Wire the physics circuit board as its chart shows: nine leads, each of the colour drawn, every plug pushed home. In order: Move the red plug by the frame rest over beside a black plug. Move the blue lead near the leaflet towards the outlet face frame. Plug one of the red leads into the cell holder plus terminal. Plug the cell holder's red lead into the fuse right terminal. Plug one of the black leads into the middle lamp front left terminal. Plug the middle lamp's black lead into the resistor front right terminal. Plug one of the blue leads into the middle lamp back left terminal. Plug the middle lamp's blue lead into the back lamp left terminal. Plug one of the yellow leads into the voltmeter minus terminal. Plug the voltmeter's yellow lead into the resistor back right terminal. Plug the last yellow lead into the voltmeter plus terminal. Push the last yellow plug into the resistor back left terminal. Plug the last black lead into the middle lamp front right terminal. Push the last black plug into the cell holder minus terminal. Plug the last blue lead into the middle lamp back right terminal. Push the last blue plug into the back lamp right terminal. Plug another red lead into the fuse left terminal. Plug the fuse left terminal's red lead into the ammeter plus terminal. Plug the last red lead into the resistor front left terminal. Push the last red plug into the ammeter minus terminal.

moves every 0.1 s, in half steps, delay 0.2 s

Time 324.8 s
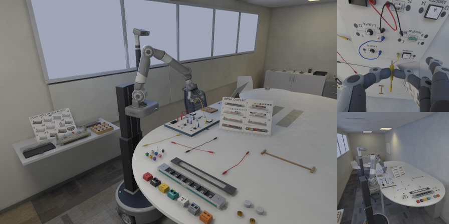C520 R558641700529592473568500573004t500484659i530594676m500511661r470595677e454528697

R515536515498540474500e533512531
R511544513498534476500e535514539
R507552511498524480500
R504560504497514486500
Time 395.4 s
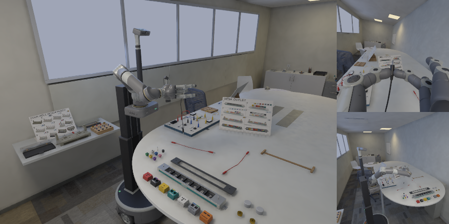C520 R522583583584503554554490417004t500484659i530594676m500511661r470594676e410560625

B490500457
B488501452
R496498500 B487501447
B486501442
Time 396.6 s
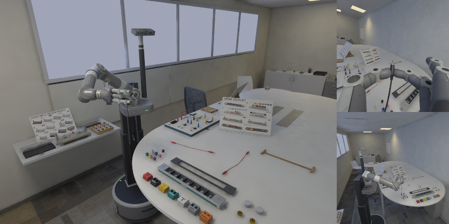C520 R436584561600503506506490401004t500484659i530594676m500511661r470594676e359560653

B480502419
B480502419
Rm500475482 B480502419
B480502420
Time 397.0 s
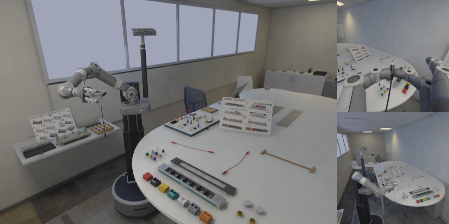C520 R386583568597503477477490403004t500484659i530594676m500511661r470594676e341560675

B481502422
B482502424
B482502427
B483502430
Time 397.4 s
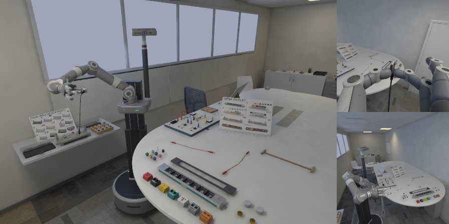C520 R346583586588503453454490412004t500484659i530594676m500511661r470594676e329560701

B484501434
B485501438
B486501441
B487501445
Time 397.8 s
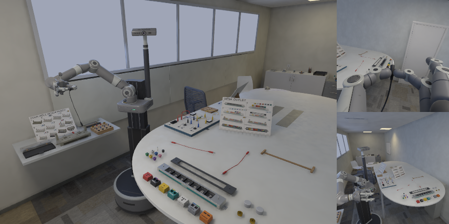C520 R317583609576503436436490424004t500484659i530594676m500511661r470594676e324560726

R502500500 B488501451
B489501457
B491501463
B493501469
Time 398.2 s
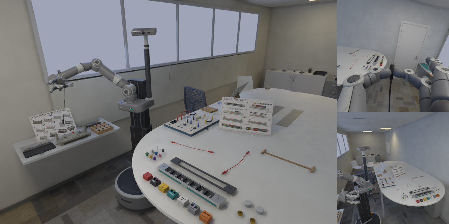C520 R298584630565503424424490435004t500484659i530594676m500511661r470594676e324560745

R500500496500498500500 B494501475
B496501481
R502500498 B497501488
B499501494
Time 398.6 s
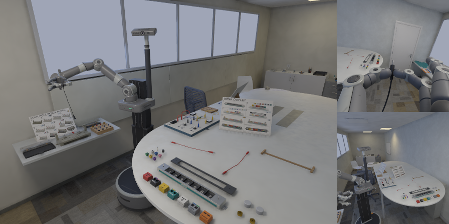C520 R290583642559503419420489441004t500484659i530594676m500511661r470594676e326560756

B497501497
R500500498 B490501493
B482501489
B474501488
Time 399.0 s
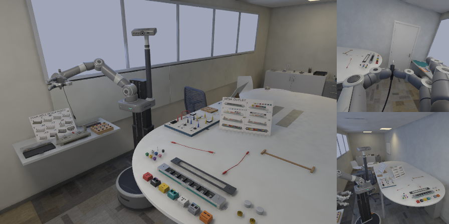C520 R287584646556503417418490444004t500484659i530594676m500511661r470594676e327560759

B466501485
B459501481
B453501476
R502498504 B447501472
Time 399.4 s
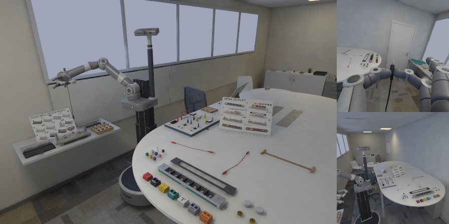C520 R288584662552503415415490448004t500484659i530594676m500511661r470594676e333560773

R502498504 B443501468
B439502465
B435502462
B433502462
